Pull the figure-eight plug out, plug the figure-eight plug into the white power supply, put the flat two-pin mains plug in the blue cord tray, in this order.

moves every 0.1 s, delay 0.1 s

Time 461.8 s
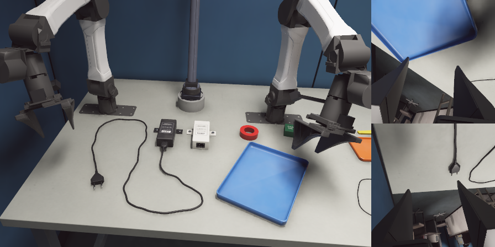C535 R416624413524590465593488534075 L579628403478590462594530517075

hold
R504500501501501500500
R510500502502502501491
R522500506504504502500
R536499510506506503492
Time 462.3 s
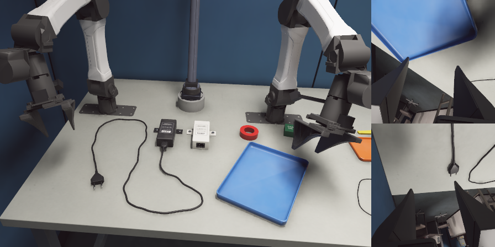C535 R419625414523591466594488532066 L579628403478590462594530517075

R547499513507507503500
R552500515509509504493
R555500516510510505500
R556500516510510505493
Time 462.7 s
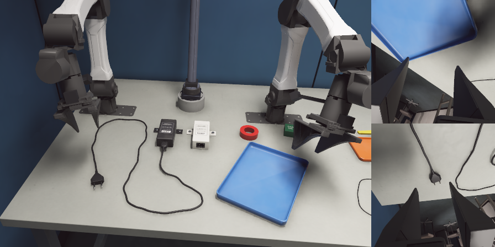C535 R438625419516595474597490521051 L580628403478590462594530517075

R557500515510510504500
R557503515510510504496
R558508516510510505500
R556514516510509505500
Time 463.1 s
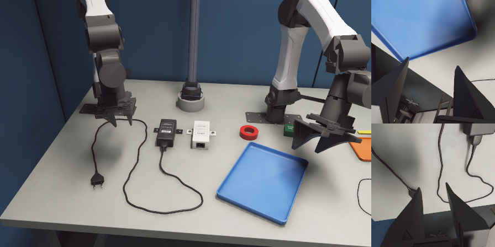C535 R460625424508599486600493507040 L580628403478590462594530517075

R552520514509508504500
R545524512508507504500
R535522510506506503500
R525517507504505502500
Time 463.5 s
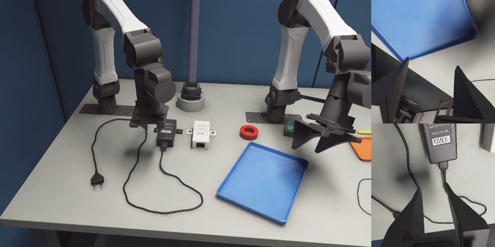C535 R480633430501600497600498495040 L580628403478590462594530517075

R515510505
R507505501501501501500
hold
hold
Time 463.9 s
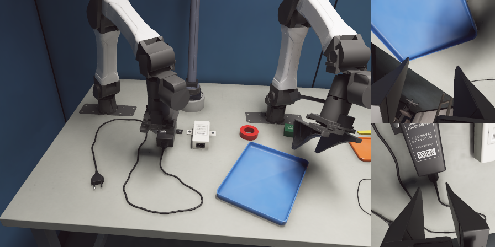C535 R484636431500600500600500492040 L579628403478590462594530517075

R501501500500500500497
R501505499
R501511499500499501497
R501520499501498501500
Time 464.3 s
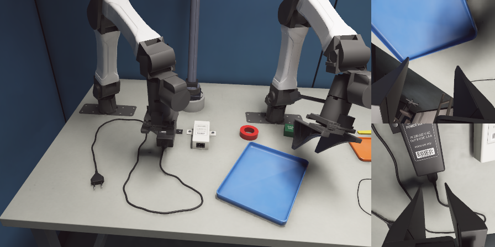C535 R485637431500600500600500492034 L579628403478590462594530517075

R499525499501498502500
R500526500
R499523500
R499518501
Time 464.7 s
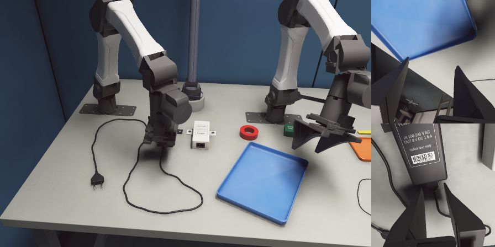C535 R485646431499600500600501494034 L580628403478590462594530517075

R499514502
R499509501
hold
hold
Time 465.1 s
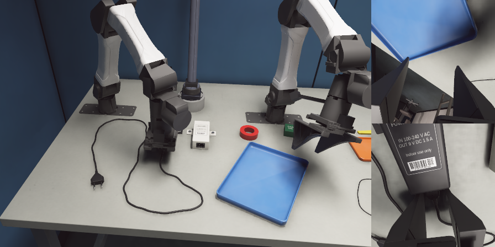C535 R485650431498600500600502494034 L579628403478590462594530517075

R500502501501499500465
hold
hold
R501502501500500500500
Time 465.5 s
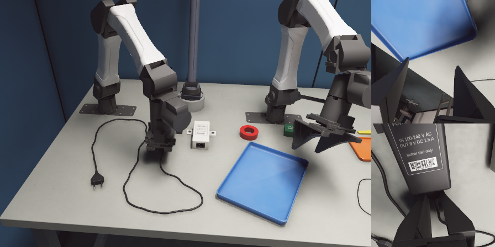C535 R484650430498600500600502494019 L579628403478590462594530517075

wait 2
R504501481492501499500
R507499462483502497500
R511496443475501496500
R514492426468501495500
R515490417465509494500
R515488412463515492500
R515488412463506494500
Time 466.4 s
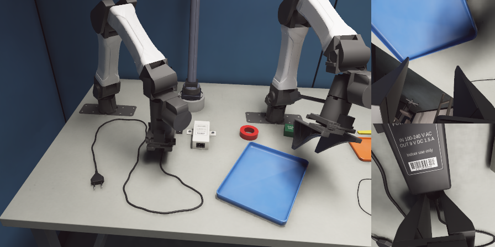C535 R484650429498600498600502493019 L579628403478590462594530517075

R516488412463496495500
R516488412463504493500
R515487411463516491500
R515488412463508493500
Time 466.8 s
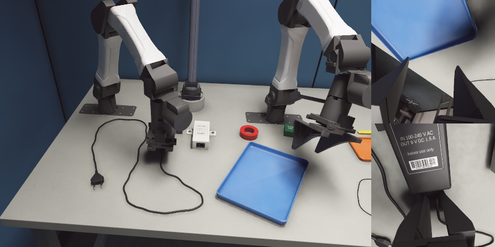C535 R484650429498600499600502494019 L579628403478590462594530517075

R516489412463496495500
R516488412463504493500
R515488412463517491500
R515489412463509493500
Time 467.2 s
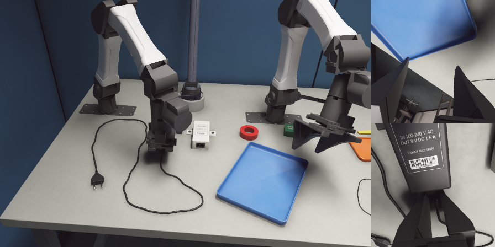C535 R484650429498600499600502494019 L579628403478590462594530517075

R516489413463496495500
R516488413463504493500
R515488413463517491500
R515488413463509493500
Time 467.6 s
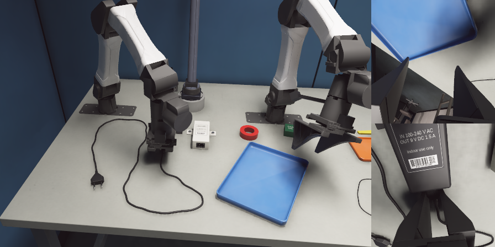C535 R484650429498600499600502494019 L579628403478590462594530517075

R516489414463496495500
R516488414463504494500
R515488414464516491500
R516488414464509493500
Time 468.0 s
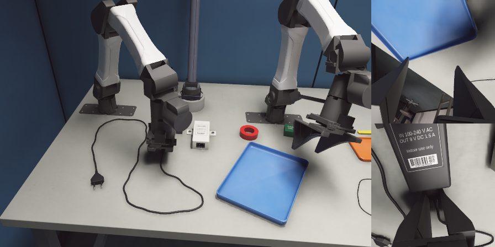C535 R484650429497600498600502494019 L579628403478590462594530517075

R517488415463496495500
R517488414463504493500
R516488415464517491500
R516488416464509493500
